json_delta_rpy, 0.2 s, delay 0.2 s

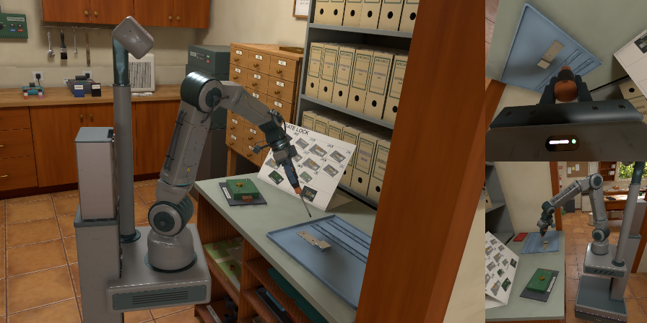R 502 129 205, 42 -24 -88, 48 88 -1, 32. Base. Camera -33 -1118 750, 25 91 -35, 97 -24 7

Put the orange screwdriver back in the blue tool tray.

{"arm": {"position": {"x": 7.9, "y": -56.1, "z": -10.5}, "rotation": {"roll": -3.0, "pitch": -3.2, "yaw": -8.8}, "grip": 0.26}}
